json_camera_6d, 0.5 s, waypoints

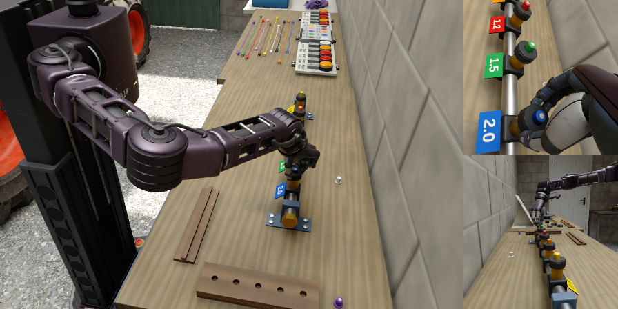R 155 42 845, -1 80 60, 69 -43 58, 28, tips 13 17 104, 20 57 106, 5 57 105, -9 36 47, -18 35 43. Base. Camera 1495, 0 -80 -60
{"arm": {"position": [0.155, 0.042, 0.845], "rotation": [-0.723, -0.418, 0.551, 0.691, -0.429, 0.582], "gripper": 0.028, "thumb": [0.013, 0.017, 0.104], "index": [0.020, 0.057, 0.106], "middle": [0.005, 0.057, 0.105], "ring": [-0.009, 0.036, 0.047], "little": [-0.018, 0.035, 0.043]}, "base": [0.000, 0.000, 0.000]}

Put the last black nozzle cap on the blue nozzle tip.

{"arm": {"position": [0.155, 0.043, 0.846], "rotation": [0.119, -0.592, 0.797, 0.993, 0.081, -0.088], "gripper": 0.013, "thumb": [0.014, 0.028, 0.102], "index": [0.020, 0.051, 0.104], "middle": [0.005, 0.053, 0.104], "ring": [-0.009, 0.035, 0.047], "little": [-0.018, 0.035, 0.043]}, "base": [0.000, 0.000, 0.000]}
